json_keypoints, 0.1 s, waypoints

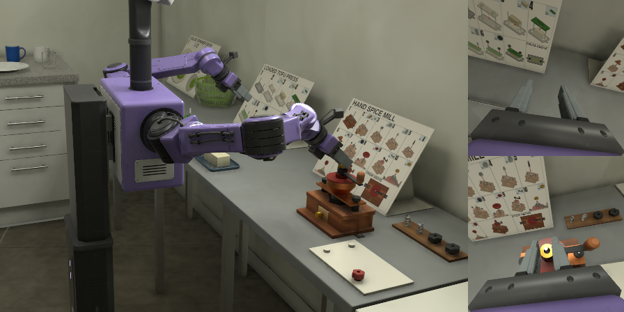R 591 -228 191, 75 5 -65, 7 -100 0, 26. L 534 412 238, 73 10 -67, 14 -99 0, 52. Base. Camera -345 -1723 784, 35 88 -32, 93 -36 3
{"right": {"points": [500.5, -233.7, 269.2, 589.5, -204.7, 190.6, 592.7, -250.7, 190.8]}, "left": {"points": [445.6, 400.1, 318.9, 538.6, 376.7, 238.4, 528.6, 447.7, 238.2]}, "base": [0.0, 0.0, 0.000]}

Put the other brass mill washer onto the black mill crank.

{"right": {"points": [500.6, -234.2, 266.8, 590.5, -218.2, 188.2, 591.8, -238.6, 188.2]}, "left": {"points": [445.5, 400.3, 318.9, 538.5, 376.9, 238.4, 528.6, 447.9, 238.2]}}
